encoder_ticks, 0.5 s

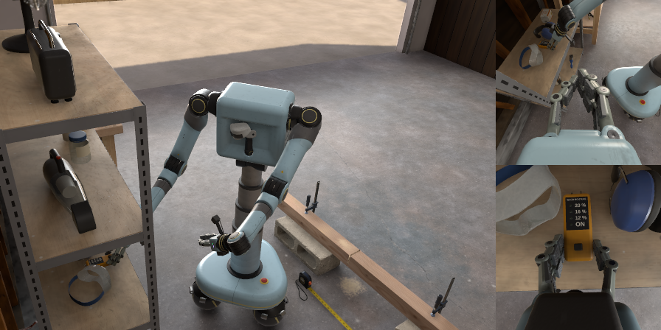R joints 9 19 66 -15 -44 56, 490 -509 600, 45 -46 -76, -71 -70 0, 50. L joints 52 -12 39 49 -105 71, 525 -60 863, -40 -75 -52, -84 53 -12, 0. Torso joints 414. Camera 1826 414 2093, -82 -20 -53, -27 96 6
2146,2262,2797,1879,1543,2689,50,2638,1910,2496,2608,849,2859,0,414

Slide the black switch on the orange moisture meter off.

2151,2260,2788,1876,1548,2689,41,2638,1910,2495,2609,849,2858,0,414
